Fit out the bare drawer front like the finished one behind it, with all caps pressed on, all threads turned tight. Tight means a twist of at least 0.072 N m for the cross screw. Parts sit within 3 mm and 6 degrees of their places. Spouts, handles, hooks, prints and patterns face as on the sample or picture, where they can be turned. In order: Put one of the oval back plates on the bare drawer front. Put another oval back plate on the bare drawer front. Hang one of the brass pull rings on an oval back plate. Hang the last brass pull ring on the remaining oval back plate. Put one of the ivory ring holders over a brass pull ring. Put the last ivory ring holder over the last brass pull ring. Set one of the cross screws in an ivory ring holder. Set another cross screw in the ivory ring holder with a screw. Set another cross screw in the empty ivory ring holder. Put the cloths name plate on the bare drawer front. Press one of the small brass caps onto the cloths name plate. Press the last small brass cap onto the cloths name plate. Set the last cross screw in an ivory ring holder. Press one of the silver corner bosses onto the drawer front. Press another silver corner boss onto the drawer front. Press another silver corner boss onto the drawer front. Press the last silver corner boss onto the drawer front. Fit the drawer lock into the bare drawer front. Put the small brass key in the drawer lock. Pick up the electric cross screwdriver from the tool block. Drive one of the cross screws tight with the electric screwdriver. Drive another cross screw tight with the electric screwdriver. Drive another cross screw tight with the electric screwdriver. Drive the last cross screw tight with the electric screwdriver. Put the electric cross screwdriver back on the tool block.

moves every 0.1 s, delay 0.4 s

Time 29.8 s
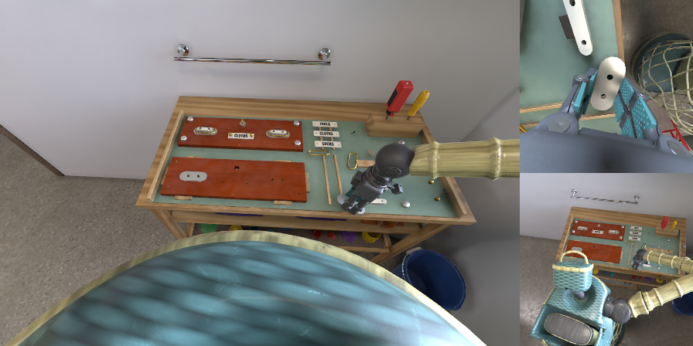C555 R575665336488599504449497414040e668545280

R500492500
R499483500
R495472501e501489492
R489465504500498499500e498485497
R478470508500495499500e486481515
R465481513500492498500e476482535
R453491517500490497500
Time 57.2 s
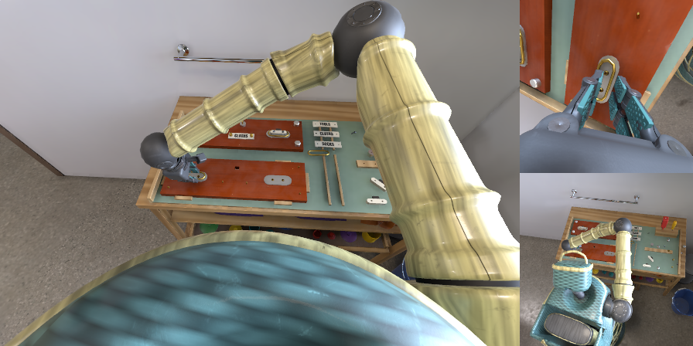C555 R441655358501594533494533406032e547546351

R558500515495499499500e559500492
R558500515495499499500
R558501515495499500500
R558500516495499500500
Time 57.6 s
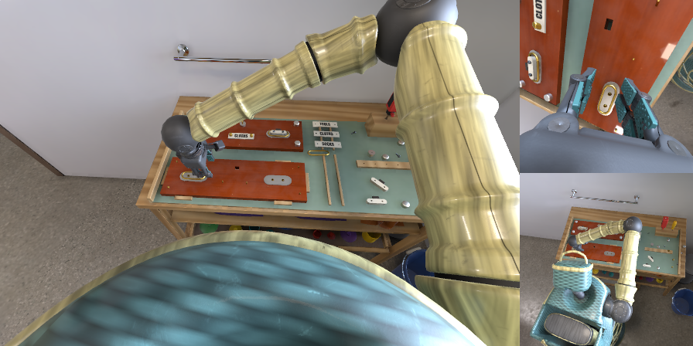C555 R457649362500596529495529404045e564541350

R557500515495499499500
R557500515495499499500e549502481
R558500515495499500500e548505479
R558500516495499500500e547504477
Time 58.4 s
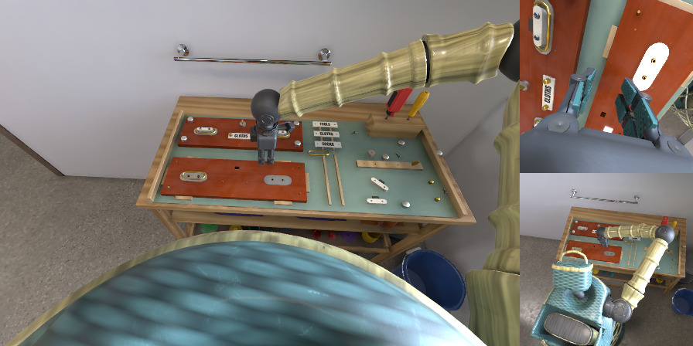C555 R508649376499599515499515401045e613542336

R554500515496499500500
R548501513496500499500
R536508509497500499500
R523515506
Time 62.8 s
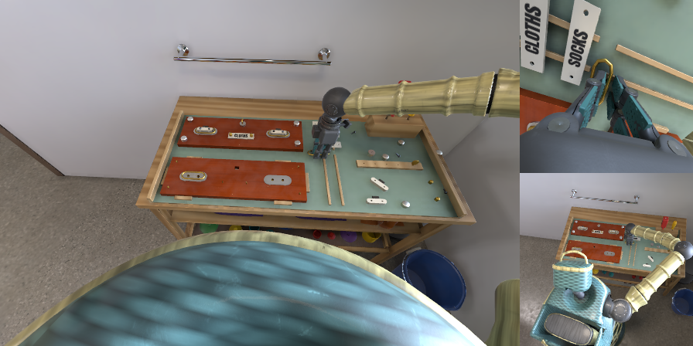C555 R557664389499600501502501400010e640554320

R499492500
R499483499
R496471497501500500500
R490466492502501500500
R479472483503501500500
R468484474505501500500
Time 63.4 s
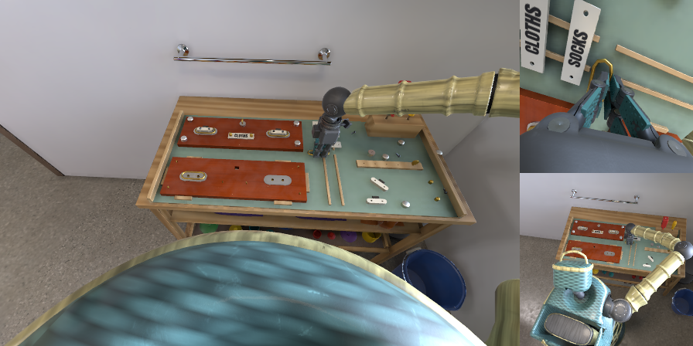C555 R557663389499600501502501400005e640553320

R460493468507502499500e490488506
R455498463508503499500e485491511
R453499461508503500500e479493515
R453499462508502500500e475494518
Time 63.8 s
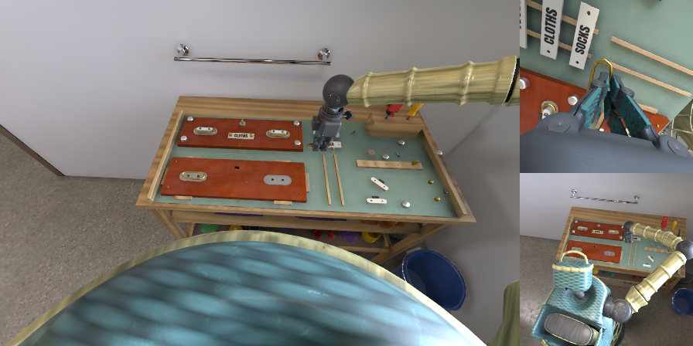C555 R552651385499600504501504400005e641545317

R455500464508502501500e474497519
R460503467508502501500e471501520
R471511476505502500500e475508519
R482519485503501500500
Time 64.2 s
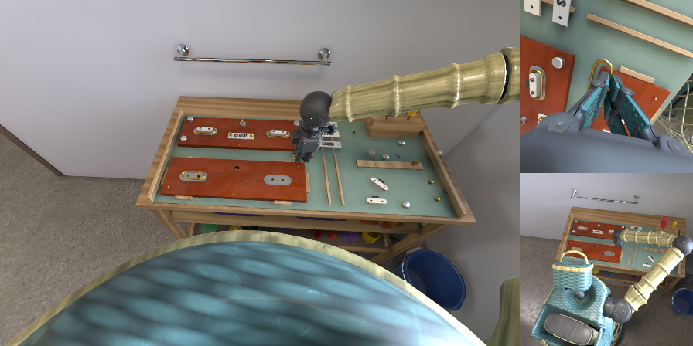C555 R533649369501599516497516401005e634540322

R492519493
R497514498
R500508500
R500505500
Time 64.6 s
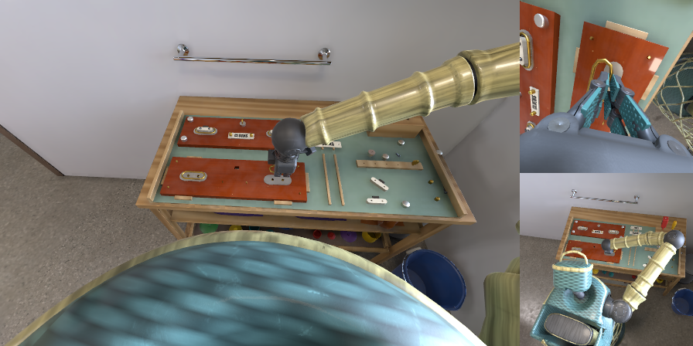C555 R516651356501596527495527404005e622541331

hold
hold
hold
hold
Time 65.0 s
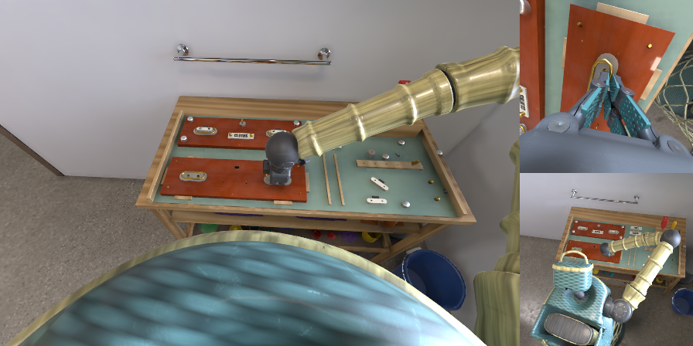C555 R514658354501596528494528404005e619545334

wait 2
R500501499
R501503499
R501504499
R501505499
R500505499
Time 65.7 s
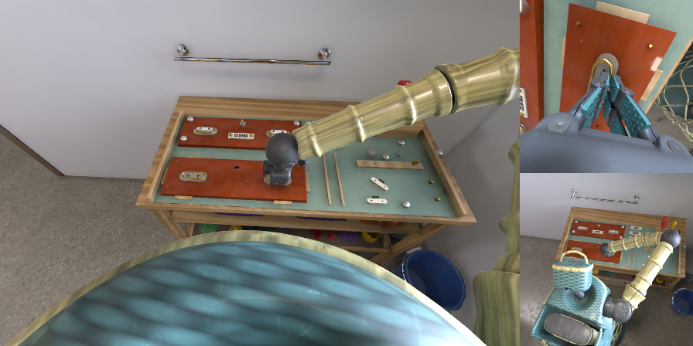C555 R514658354501596528494528404005e619546334

R500505500
R500505500
R499506500
R500500500
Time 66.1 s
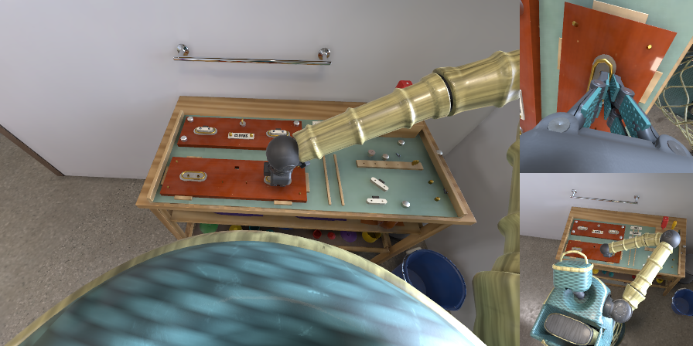C555 R515660353501596527494527404005e619547334

hold
R499500500
hold
hold
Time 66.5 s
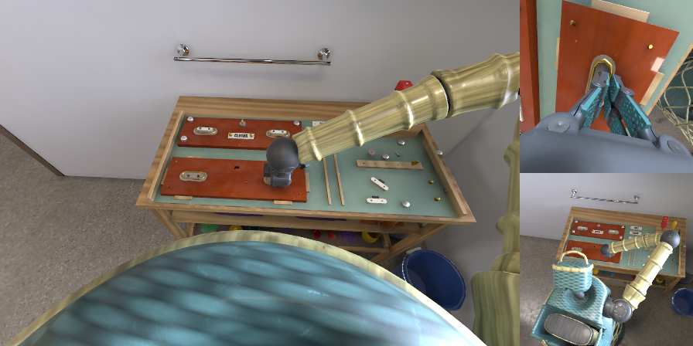C555 R515662354501596528494528404005e619548335

hold
hold
R500500500500500500510
hold
hold
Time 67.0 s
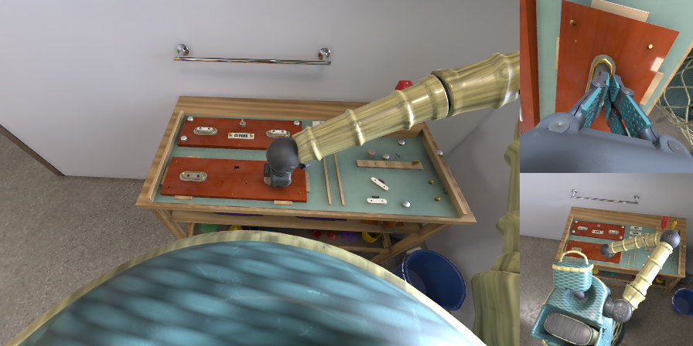C555 R515661354501596528494528404005e619548334

hold
hold
hold
R499493500
R500485500500500500530
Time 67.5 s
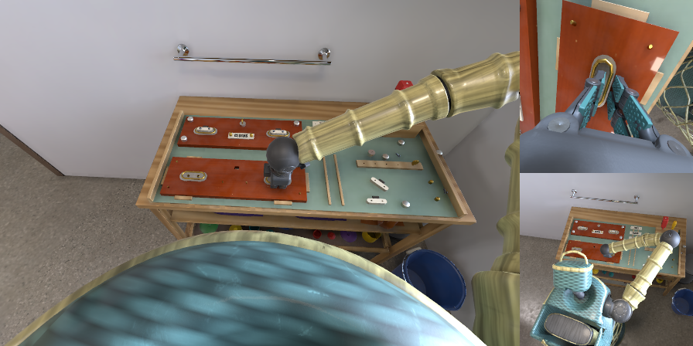C555 R515661354501596528494528404016e619548334

R506475499
R515471497499500500500
R529479495497500500500e531485475
R542490493496500500500e542493468
R553497492495500501500e549497460
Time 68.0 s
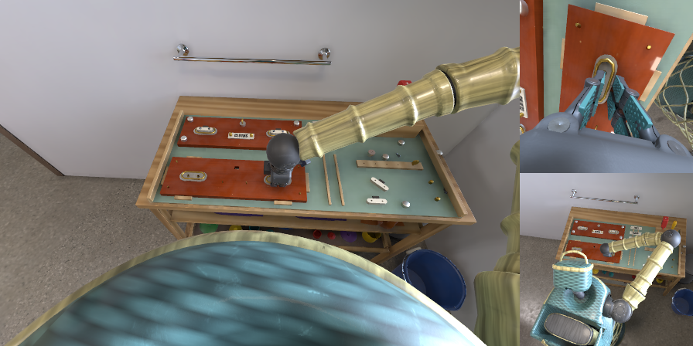C555 R515657353501596528494528404022e620545333

R558499491494500501500e551498454
R560499491494500500500e550500450
R560500490494500499500e546501449
R560501490494501499500e542502448
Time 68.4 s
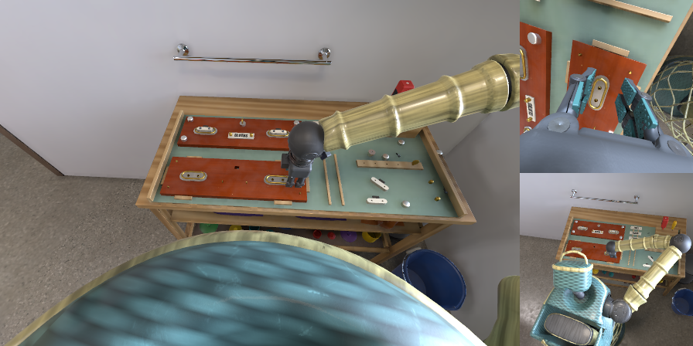C555 R529649351500597524494524403046e632538323

R560500490494500500500e538503446
R560500490493500500500e534505446
R560500491494500499500e530507447
R557500492494500499500e525509451
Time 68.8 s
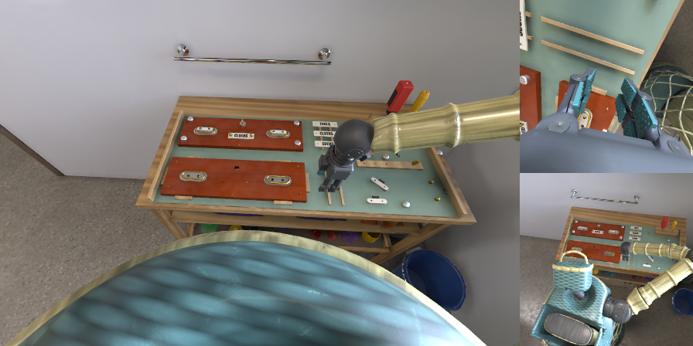C555 R556649347500599515494515401046e654539301

R552501492494500499500
R539508494496500499500
R525514496497500499500
R513515499
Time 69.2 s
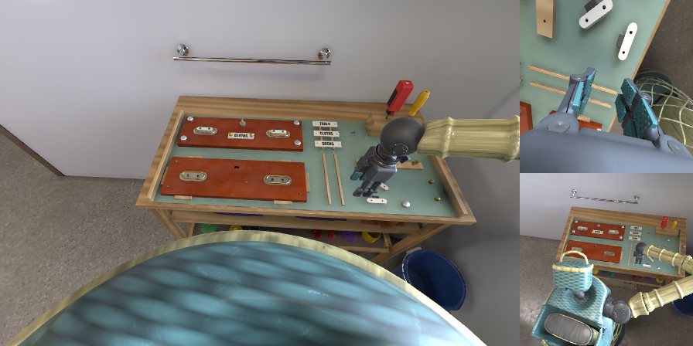C555 R585649342499600506494506400046e672542271

R504512500
R500508500
R500505500
hold
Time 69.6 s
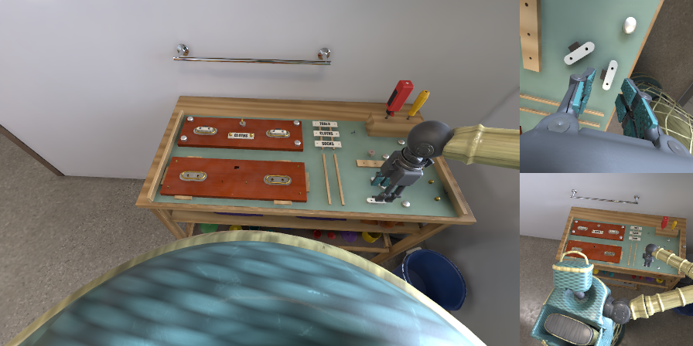C555 R597653340499600501494501400046e675545263

hold
hold
hold
hold
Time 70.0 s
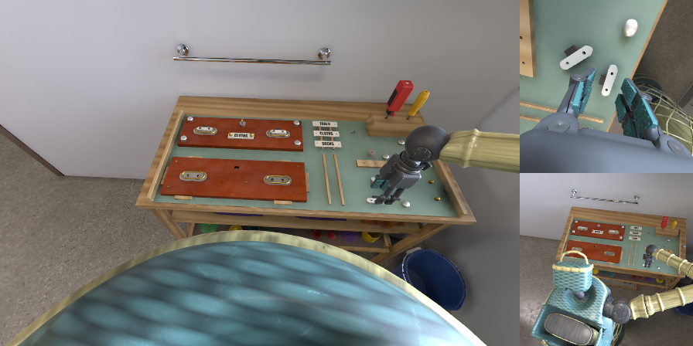C555 R598657340499600501494501400046e675547264

R498499500
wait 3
R500506500500500500492
R499512500
R499515500
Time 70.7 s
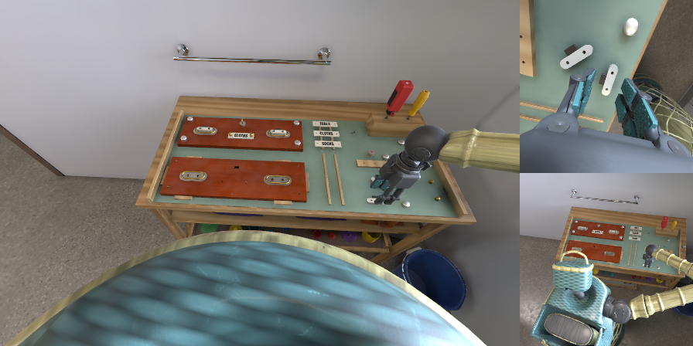C555 R597656340499600501494501400046e675546264

R499514500
R500511499
R500506499
R499502500
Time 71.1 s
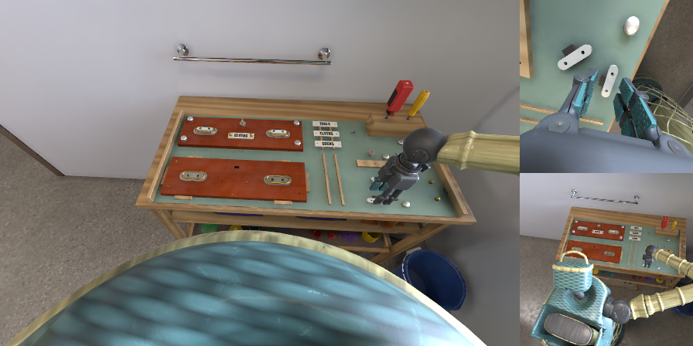C555 R597659340499600501494501400037e675547266

hold
hold
R500500500500500500462
hold
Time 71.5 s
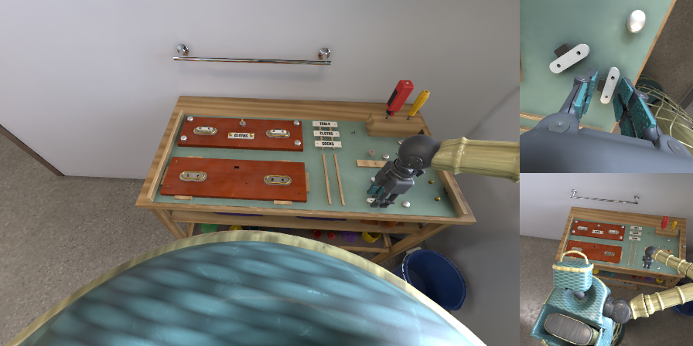C555 R597664340499600501494501400038e675549267

hold
hold
hold
hold
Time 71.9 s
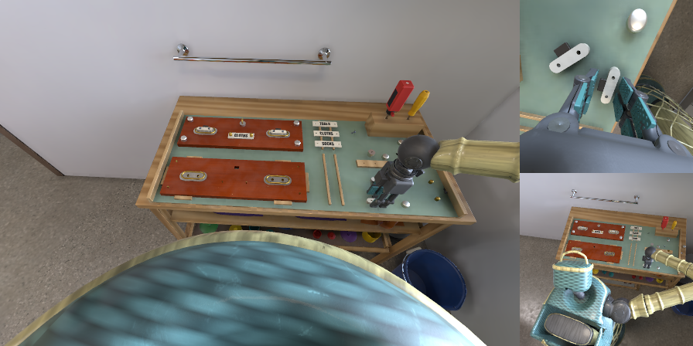C555 R597664340499600501494501400035e675549268

R500491500
R499482500
R493471501e502492492
R485466502e498488500
R470473505500500500500e490483518
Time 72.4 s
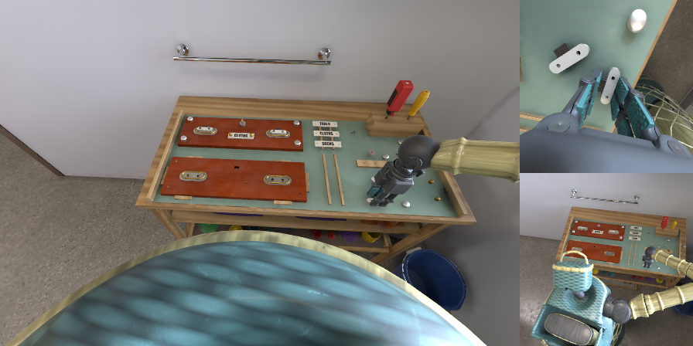C555 R597664340499600501494501400027e675549268

R454485507e480483539
R443494509e473487552
R438498510e468490558
R437500509e464492558
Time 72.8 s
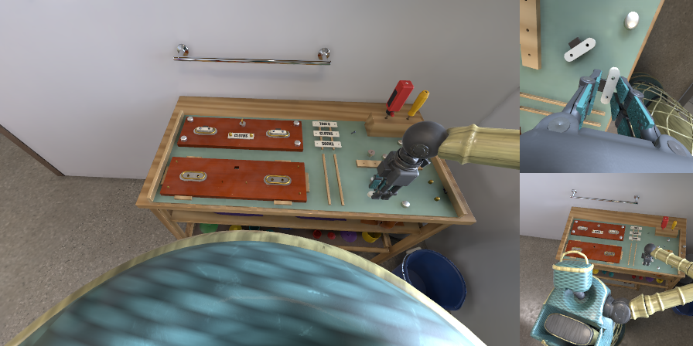C555 R593652341499600501494501400027e674546266

R437500509e460494556
R436500509e457496554
R436500510e455497551
R437500510e450500549
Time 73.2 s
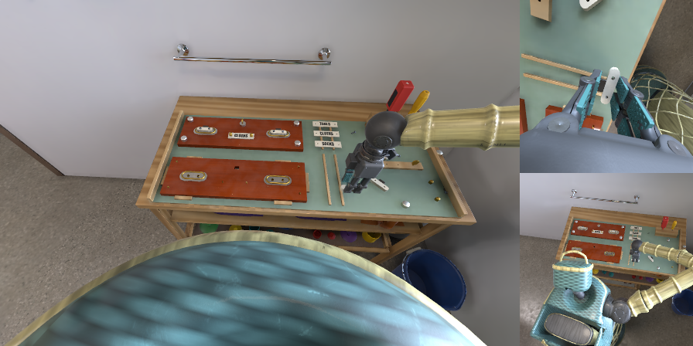C555 R568649345500600501494501400027e664539286

R437500510e449500545
R436500510e448501542
R436500509e445504539
R436500510501500500500e446503535
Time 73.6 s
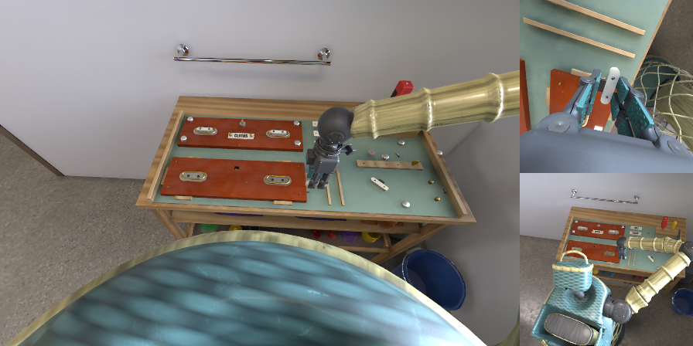C555 R541649349500600501494501400027e644536311

R437500510e446504531
R437500510e444506528
R436500511
R436500511
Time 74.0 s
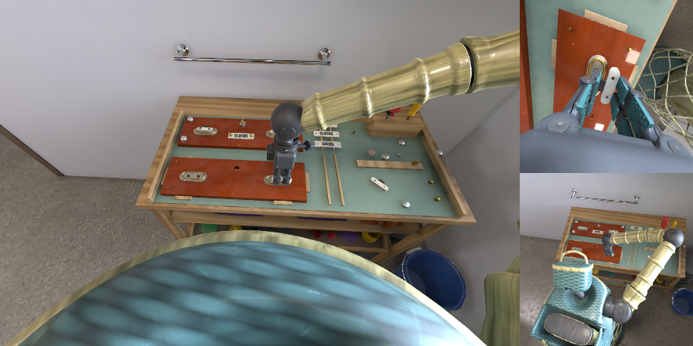C555 R513649353500600501494501400027e621536330

R436500510
R437499510
R438500510
R438500510
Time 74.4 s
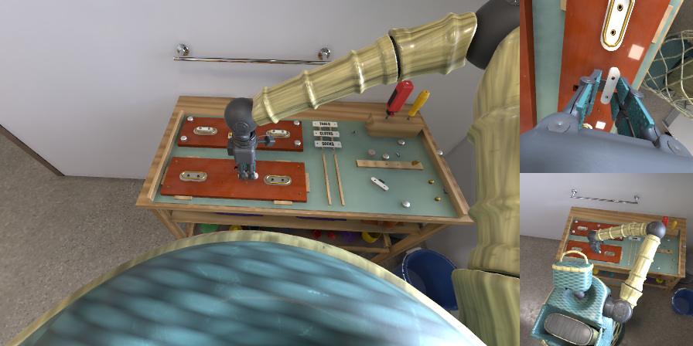C555 R485649357500600501494501400027e596539343

R442501509
R454506508
R468511506
R484513504
